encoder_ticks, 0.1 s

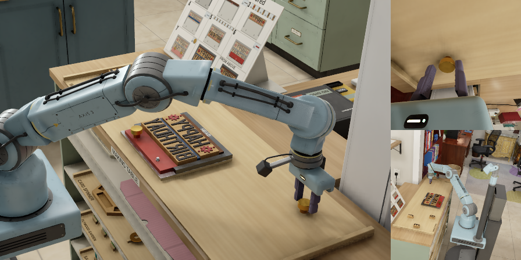R joints 47 54 14 52 -39 90 -62, 561 -448 34, -1 0 -100, 0 100 0, 40. Torso joints 396. Camera -199 -1320 860, 43 75 -51, 88 -48 3
2588,2667,2212,2638,1608,3068,1344,40,396

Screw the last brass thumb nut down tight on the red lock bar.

2588,2667,2212,2638,1608,3068,1344,0,396
